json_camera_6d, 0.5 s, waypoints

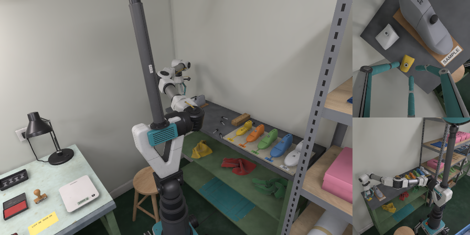R 38 -157 1834, 10 86 50, -62 45 -64, 44, tips 0 -45 200, 17 10 199, -17 10 199. Base. Camera 813, -9 -87 -49
{"arm": {"position": [0.038, -0.157, 1.834], "rotation": [0.777, 0.245, -0.580, -0.622, 0.446, -0.644], "gripper": 0.044, "thumb": [0.000, -0.045, 0.200], "index": [0.017, 0.010, 0.199], "middle": [-0.017, 0.010, 0.199]}, "base": [0.000, 0.000, 0.000]}

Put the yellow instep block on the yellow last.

{"arm": {"position": [0.035, -0.156, 1.841], "rotation": [0.788, 0.244, -0.566, -0.608, 0.452, -0.652], "gripper": 0.041, "thumb": [0.000, -0.046, 0.200], "index": [0.015, 0.009, 0.199], "middle": [-0.016, 0.009, 0.199]}, "base": [0.000, 0.000, 0.000]}
